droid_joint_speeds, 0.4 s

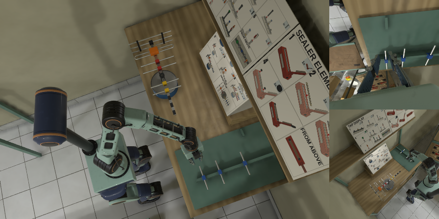R joints -39 24 -55 118 9 43 61, 437 -123 162, 2 -24 -97, 99 16 -2, 31. Torso joints 387. Base. Camera 370 -372 1782, 0 33 -94, 94 -32 -11

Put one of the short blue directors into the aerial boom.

[0.49, 0.33, 0.14, -0.14, 0.26, -0.13, -0.08, 0.78, 0.000, 0.000, 0.000, 0.000]
